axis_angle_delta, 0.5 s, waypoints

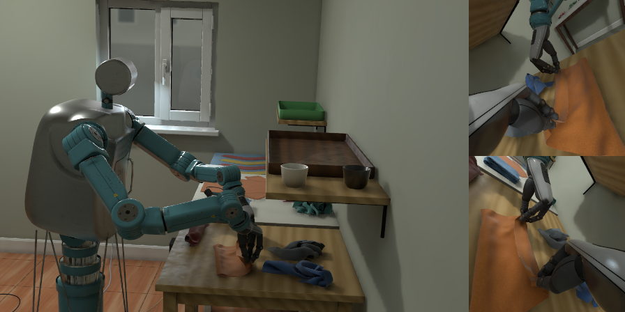R 610 -269 47, 3 3 -100, 68 73 4, 0, tips 14 36 125, 20 48 125, 4 48 125. L 586 -105 50, 4 -6 -100, -63 77 -7, 0, tips 14 -41 125, 26 -47 125, 4 -51 127. Base. Camera 613 -1930 710, -4 98 -21, 100 4 4

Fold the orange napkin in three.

right position: 0.4 0.0 -0.5; rotation: -0.05 0.97 -0.22 0.3; gripper: 0.0; thumb: 0.4 2.4 -0.9; index: -0.1 -1.5 -0.7; middle: 0.0 -0.6 -0.4
left position: 0.5 0.1 -0.6; rotation: 0.69 -0.64 -0.35 0.4; thumb: 0.4 -2.2 -0.9; index: -0.7 1.1 -0.5; middle: 0.0 0.9 -0.4
base: 0.0 0.0 0.0
